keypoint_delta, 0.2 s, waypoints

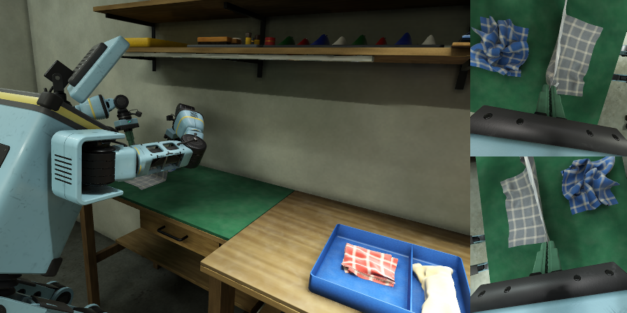R -283 369 1365, -35 92 20, 50 0 87, 2. L -506 368 1489, 26 95 -15, -51 0 -86, 2. Base. Camera 513, 1 27 96, 100 -5 0

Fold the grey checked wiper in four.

R492502492503502499508501506 L495503495501500496506500504 B500500500
